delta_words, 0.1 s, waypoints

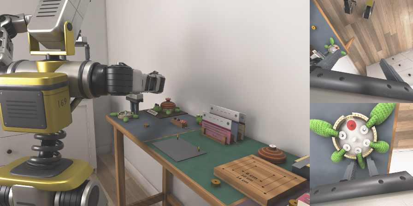R -117 369 1276, 0 100 0, -63 0 78, 29. L -386 66 1132, 0 100 0, -99 0 17, 110. Base. Camera 383, 0 23 97, 100 0 0

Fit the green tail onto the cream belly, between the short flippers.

R up 2
